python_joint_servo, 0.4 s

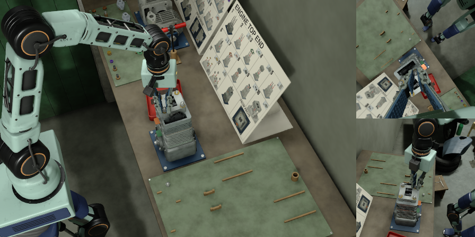R joints -25 16 -10 113 3 51 124, 441 116 252, 0 0 -100, -93 37 0, 12. Torso joints 400. Base. Camera 258 -830 1469, 14 58 -80, 95 -31 -7
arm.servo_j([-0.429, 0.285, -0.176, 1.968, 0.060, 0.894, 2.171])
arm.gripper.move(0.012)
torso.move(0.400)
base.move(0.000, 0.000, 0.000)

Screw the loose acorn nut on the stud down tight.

arm.servo_j([-0.485, 0.288, -0.239, 1.968, 0.084, 0.896, 2.538])
arm.gripper.move(0.027)
